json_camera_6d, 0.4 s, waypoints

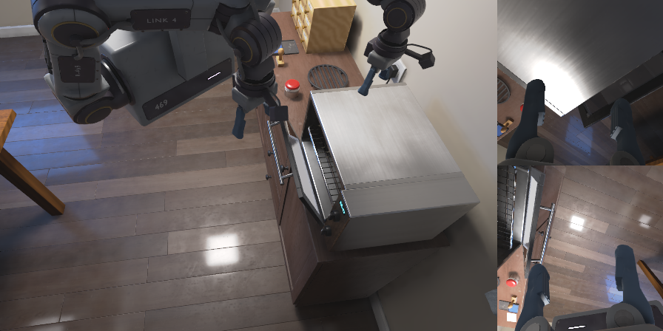R 12 -89 607, 0 57 82, -75 55 -38, 72. L 311 -206 753, 0 57 82, -75 55 -38, 72. Base. Camera 1712, 0 -57 -82
{"right": {"position": [0.012, -0.089, 0.607], "rotation": [0.666, 0.612, -0.427, -0.746, 0.548, -0.378], "gripper": 0.072}, "left": {"position": [0.311, -0.206, 0.753], "rotation": [0.666, 0.611, -0.429, -0.746, 0.548, -0.378], "gripper": 0.072}, "base": [0.000, 0.000, 0.000]}

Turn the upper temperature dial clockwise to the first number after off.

{"right": {"position": [0.011, -0.090, 0.608], "rotation": [0.666, 0.612, -0.427, -0.746, 0.549, -0.377], "gripper": 0.072}, "left": {"position": [0.311, -0.207, 0.753], "rotation": [0.666, 0.612, -0.428, -0.746, 0.549, -0.377], "gripper": 0.072}, "base": [0.008, -0.003, 0.014]}
